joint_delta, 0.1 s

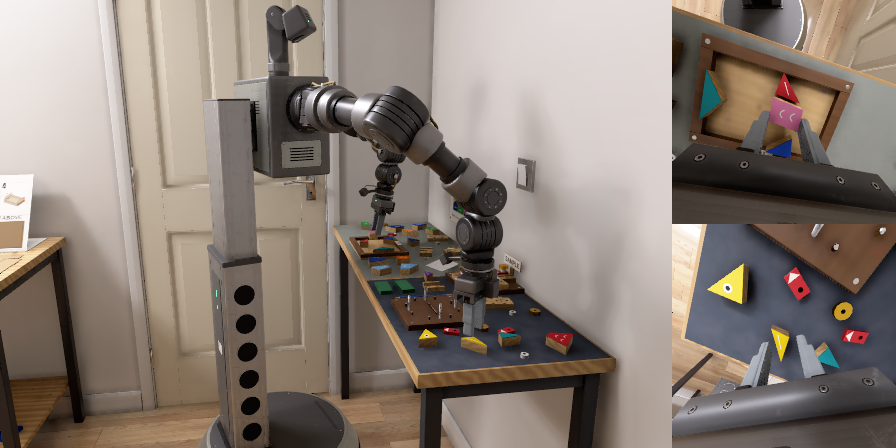R joints 82 95 -124 88 -49 2 -31, 228 -696 51, 0 0 -100, 91 41 0, 36. L joints 84 6 -115 92 -69 4 -18, 430 82 67, -20 5 -98, 24 97 0, 40. Torso joints 840. Base. Camera -476 -1504 527, 41 88 -23, 90 -43 -1

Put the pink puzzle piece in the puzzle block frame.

R492500489504523495509500 L488498494488507493492494 B500500500
